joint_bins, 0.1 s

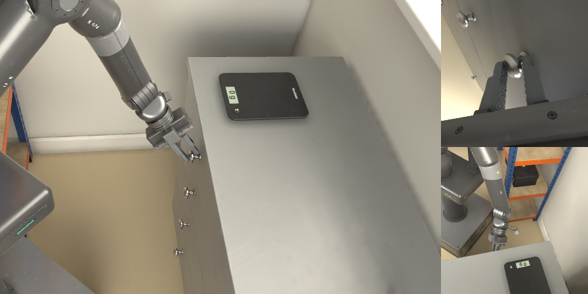R joints -77 42 2 116 -94 32 -154, 279 539 62, 58 24 -78, 46 70 55, 22. Camera 658 -126 1046, -26 58 -77, 81 56 15

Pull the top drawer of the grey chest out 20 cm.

126 126 129 134 125 130 134 20
